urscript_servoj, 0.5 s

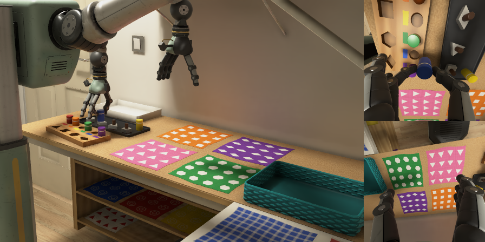R joints 161 64 -145 130 -84 28 54, 380 -363 1110, 0 1 -100, 1 100 1, 126, tips 0 -75 145, 23 74 147, 0 74 147, -23 74 147. L joints 103 24 -120 121 -63 -2 2, 411 103 894, 0 0 -100, 100 -1 0, 27, tips 0 24 145, 23 -82 144, 0 -21 146, -23 -78 145. Torso joints 761. Base. Camera -724 -1275 1373, 75 60 -28, 64 -77 3
servoj([2.8157, 1.1206, -2.5378, 2.2676, -1.4602, 0.4800, 0.9377]) # right
rq_move(0) # right
set_thumb([0.000, -0.075, 0.145]) # right
set_index([0.023, 0.074, 0.147]) # right
set_middle([0.000, 0.074, 0.147]) # right
set_ring([-0.023, 0.074, 0.147]) # right
servoj([1.8009, 0.4221, -2.1007, 2.1034, -1.0949, -0.0369, 0.0369]) # left
rq_move(201) # left
set_thumb([0.000, 0.024, 0.145]) # left
set_index([0.023, -0.082, 0.144]) # left
set_middle([0.000, -0.021, 0.146]) # left
set_ring([-0.023, -0.078, 0.145]) # left
set_torso([0.761])
set_base([0.000, 0.000, 0.0000])

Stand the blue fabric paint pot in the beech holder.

servoj([1.7067, 0.4094, -2.1369, 2.1454, -1.0674, -0.1595, 0.0751]) # left
rq_move(231) # left
set_thumb([0.000, 0.015, 0.142]) # left
set_middle([0.000, -0.008, 0.142]) # left
